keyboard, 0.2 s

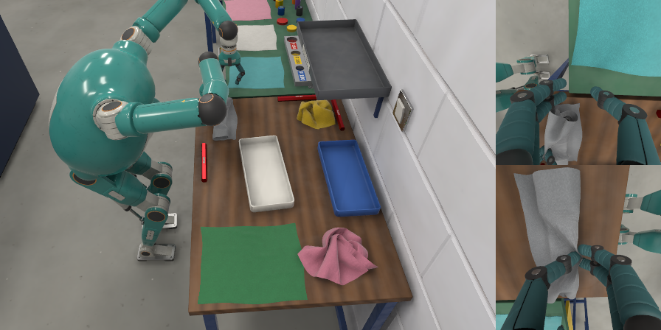R -144 1001 1198, 0 100 0, -100 0 -7, 0, tips 0 -6 144, 12 7 145, -12 6 145. L -82 987 1393, 0 100 0, 100 0 6, 36, tips 0 27 146, 12 -26 147, -12 -26 147. Base. Camera 1045, -1 74 68, 100 1 0

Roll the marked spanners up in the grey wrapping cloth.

R> a11 f2 s1 L> x1
